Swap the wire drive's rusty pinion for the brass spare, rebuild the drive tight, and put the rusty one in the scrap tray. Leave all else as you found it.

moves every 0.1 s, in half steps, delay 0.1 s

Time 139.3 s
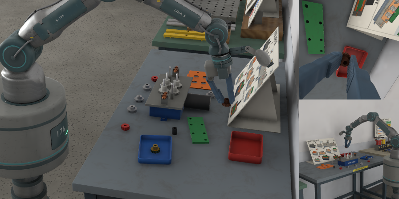C528 R576707619525597496595474483017e470610638

R556546432499498497500
R548568441
R543578449
R539576454
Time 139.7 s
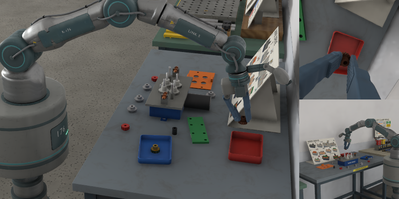C528 R586719608525597496595474483017e480630631

R530560465
R519540474
R508516488
R499504497498498499500
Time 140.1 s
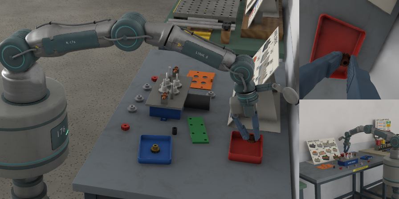C528 R591729602526596496595473483017e484644627

hold
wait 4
R496496502
hold
hold
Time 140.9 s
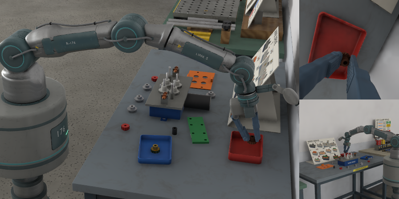C528 R591729602526596495595473484017e484644628

hold
R491506506
R487518508
R488528507
R493530503
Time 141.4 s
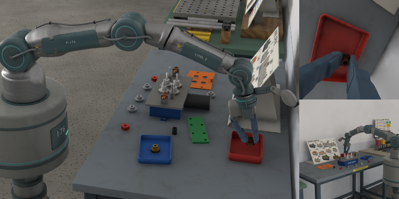C528 R590732603526596495595473484017e484643628

R496530502
R496526502
R497514501
hold
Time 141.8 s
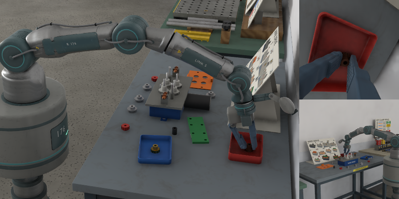C528 R590738603526596495595473484017e484645628

hold
R496502499500502500511
hold
R496502499500500500500
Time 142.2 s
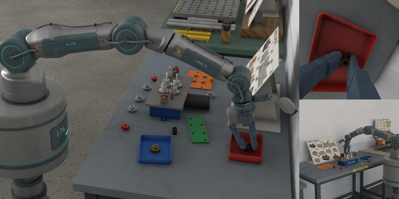C528 R590737603526596495595473484028e484645628

R497506501
R499492502
R499476502
R500456500
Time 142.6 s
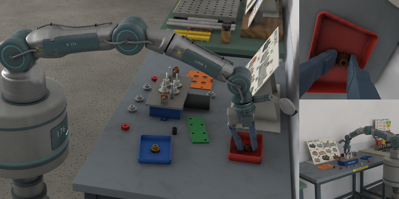C528 R590736603526596496595473484028e484645628

R494432498500498500500
R478420500499494502500
R444440502499482502500
R411474502501470503500
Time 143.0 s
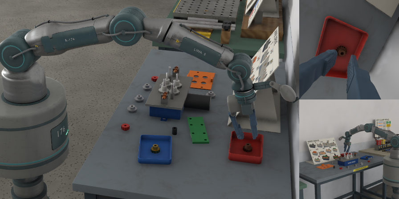C528 R583724603526597497596474492028e480633628

R392498501501464506500
R390504500501464506500
R391508503501464503500
R391508503501464503500
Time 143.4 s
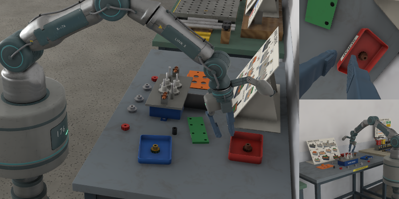C528 R564725603525597503596475515028e469613626

R391508503502464504500
R392508501502464504500
R392508501501462503500
R391508503502462501500
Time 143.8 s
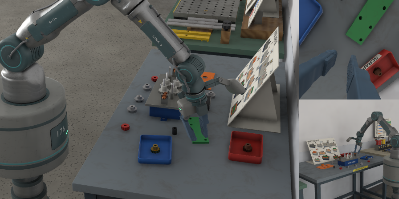C528 R541727603522597509589476539028e459602624

R392508504502464501500
R394508502502464501500
R398508503502466501500
R403506502503468499500
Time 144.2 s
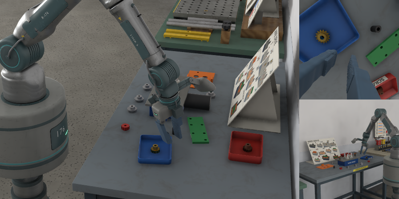C528 R517729604520597515574475562028e450595622

R425506501503474499500
R448504502502482501500
R473502501
hold
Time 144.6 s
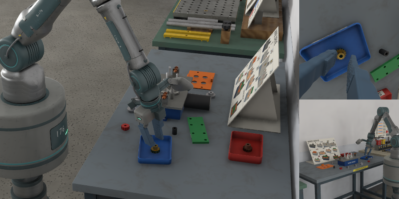C528 R508730604518597518567474570028e446592620

hold
R499498502
hold
hold
R502512501
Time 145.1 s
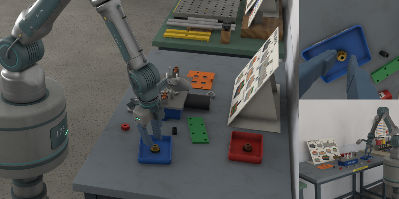C528 R508730604518597518567474570028e446592620

R506528499501498498500
R506538499
R501532498500500500500
R496518499
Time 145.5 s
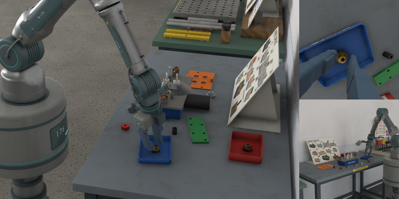C528 R509737603518597519566474570028e450596617

R496504499
R496498499
hold
R497498501500500500472
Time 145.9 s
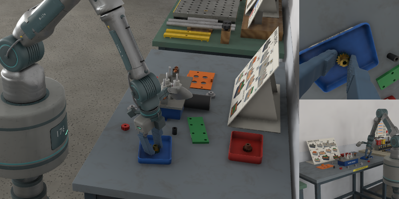C528 R509738603518597519566474570028e450597617

hold
hold
hold
hold
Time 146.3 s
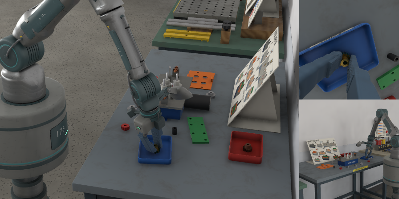C528 R508738603518597519566474570017e450597617

hold
R499496502
R499482502
R499464502
R499454502
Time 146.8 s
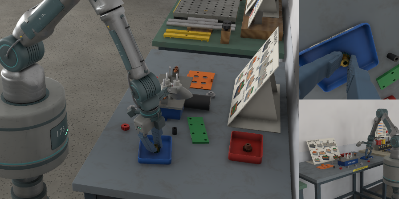C528 R509734603518597519566474570016e448595618

R499458502
R499472502
hold
hold
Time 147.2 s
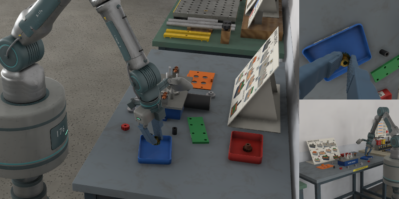C528 R508729603518597519566474570016e446592619

hold
hold
R499488521500506500500
R502476542499514502500
R505462570498524503500
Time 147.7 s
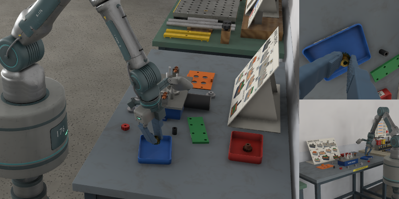C528 R509728605518597519569474568016e444590622

R509452589498530503500
R508446601499534502500
R508446601499534502500
R507446603499534502500
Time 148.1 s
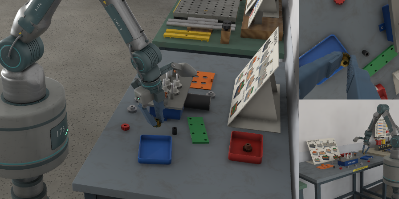C528 R510719623520597513582477552016e438583636

R509446604500536500500
R510452606500538500500
R510458606502538501500
R510468609501538498500
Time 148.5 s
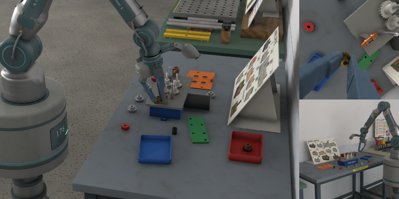C528 R512709645521597506593478529016e431578648

R509474611501540498500
R508480613501540498500
R508482613502540497500
R508490613502540497500
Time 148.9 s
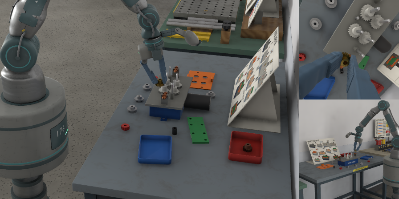C528 R515704670524597499597476499016e430577659

R508500605502538497500
R507526574502526497500
R502550537502514497500
R498558511
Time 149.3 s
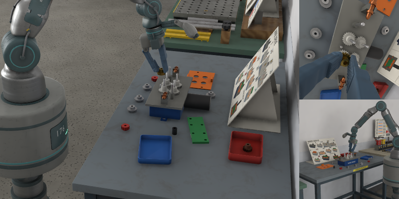C528 R516707686525597495595475480016e435581667

R497548501
R497526498
hold
hold
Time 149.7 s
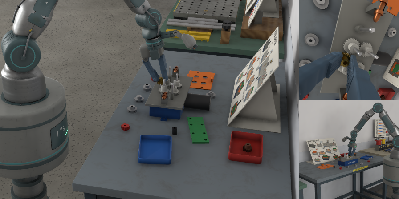C528 R516716687525597495594474479016e439583669

hold
hold
hold
R498498499500502500500
R499498497
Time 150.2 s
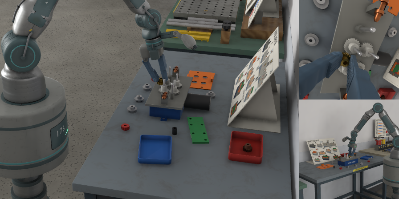C528 R516716687525597495594474478016e439584669

hold
hold
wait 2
R496498499
R494502498
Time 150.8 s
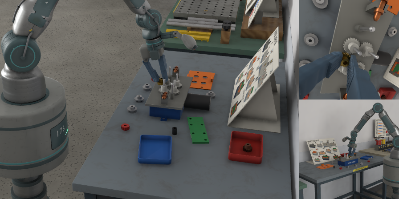C528 R516716687525597495594474478016e439584669

R496506499
R497508498
R498508499
R498508499
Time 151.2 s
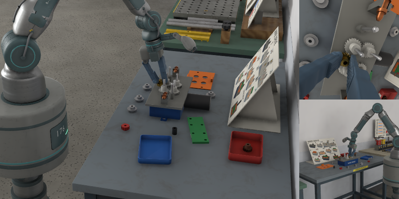C528 R516718687525597495594474478016e440584669

R497506498
R497508498
R497508498
R498508499
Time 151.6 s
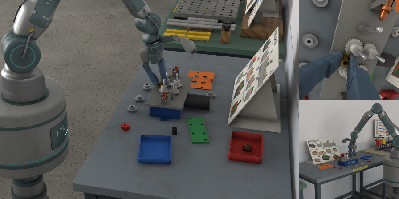C528 R516720687525597495594474478016e441585670

R497508498
hold
R496502499
hold
R498498499
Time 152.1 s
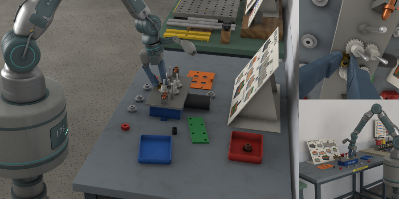C528 R516721687525597495594474478016e442586670

hold
hold
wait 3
R497498498500500500511
hold
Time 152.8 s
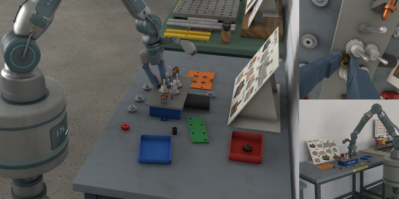C528 R516721687525597495594475478016e442586670

hold
hold
R497494501
R498478499
R501458498500498500500
